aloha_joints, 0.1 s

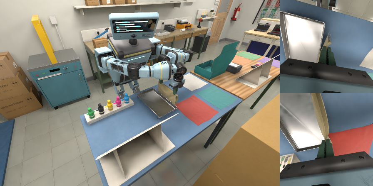R joints 119 -13 -87 49 91 -93 -117, 549 108 128, -1 0 -100, 2 100 0, 3. L joints 112 36 -79 127 -88 98 91, 374 116 127, 1 -1 -100, 0 100 -1, 3. Torso joints 411. Base. Camera 1044 -527 740, -66 42 -63, 54 84 -1
[1.954, 0.622, -1.381, 2.218, -1.538, 1.714, 1.592, 0.03, 2.072, -0.226, -1.523, 0.853, 1.584, -1.630, -2.045, 0.03, 0.411, 0.000, 0.000, 0.000]

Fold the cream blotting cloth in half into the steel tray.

[1.954, 0.622, -1.381, 2.219, -1.538, 1.714, 1.593, 0.03, 2.072, -0.226, -1.523, 0.853, 1.585, -1.630, -2.045, 0.03, 0.411, 0.000, 0.000, 0.000]
